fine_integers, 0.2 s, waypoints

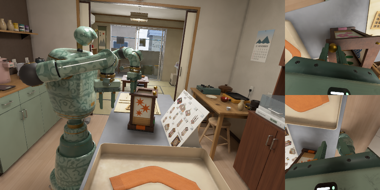R 419 -418 1120, 0 0 -100, -86 -51 0, 40. L 479 -106 1118, 0 0 -100, 26 97 0, 24. Base. Camera 669 -1091 1405, -12 95 -30, 99 15 7
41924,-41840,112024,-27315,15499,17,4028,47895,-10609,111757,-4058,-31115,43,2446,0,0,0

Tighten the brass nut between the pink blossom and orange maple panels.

41926,-41786,112064,-27383,15533,-33,4028,47914,-10620,111748,-3868,-31097,148,3346,-7,37,-3
